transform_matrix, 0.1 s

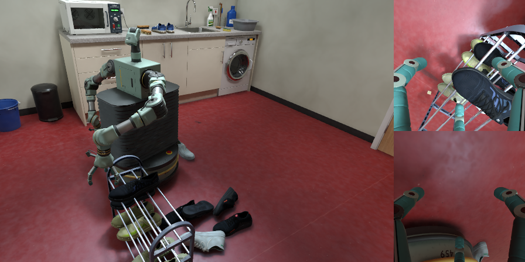R 77 -443 165, -33 0 -95, -95 -2 33, 126, tips 0 -71 147, 61 35 146, -61 36 146. L 559 397 500, 8 -6 -99, -63 -78 -1, 118, tips 0 67 147, 58 -34 147, -58 -33 147. Base. Camera 1035 1345 1336, -68 -54 -48, -65 76 6
right matrix: 0.018 -0.945 -0.326 0.077 -1.000 -0.018 -0.004 -0.443 -0.003 0.326 -0.946 0.165; gripper: 0.126; thumb: 0.000 -0.071 0.147; index: 0.061 0.035 0.146; middle: -0.061 0.036 0.146
left matrix: 0.774 -0.628 0.082 0.559 -0.625 -0.778 -0.059 0.397 0.101 -0.006 -0.995 0.500; gripper: 0.118; thumb: 0.000 0.067 0.147; index: 0.058 -0.034 0.147; middle: -0.058 -0.033 0.147
base: 0.000 0.000 0.000

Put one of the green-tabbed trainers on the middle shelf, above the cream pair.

right matrix: 0.018 -0.945 -0.325 0.077 -1.000 -0.018 -0.003 -0.443 -0.003 0.325 -0.946 0.165; thumb: 0.000 -0.070 0.147; index: 0.062 0.035 0.146
left matrix: 0.774 -0.628 0.082 0.559 -0.625 -0.778 -0.058 0.397 0.101 -0.006 -0.995 0.500; gripper: 0.119; thumb: 0.000 0.068 0.147; index: 0.058 -0.033 0.147
base: 0.003 -0.003 -0.071
